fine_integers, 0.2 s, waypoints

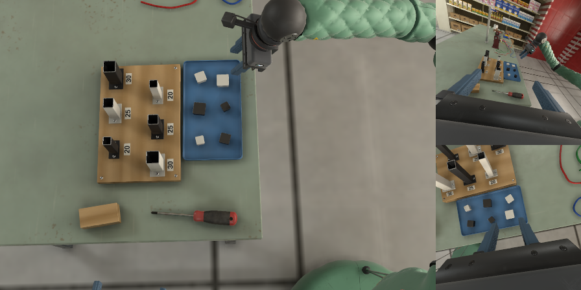R 738 -244 936, 33 29 -90, 66 -75 0, 44. L 552 273 1086, 54 -81 -24, -82 -57 8, 110. Camera 406 154 2086, 20 -18 -96, -76 -65 -3
73806,-24392,93587,-27221,-10323,-6304,4361,55227,27287,108628,18639,-9033,14037,11000

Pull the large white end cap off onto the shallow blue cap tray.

done
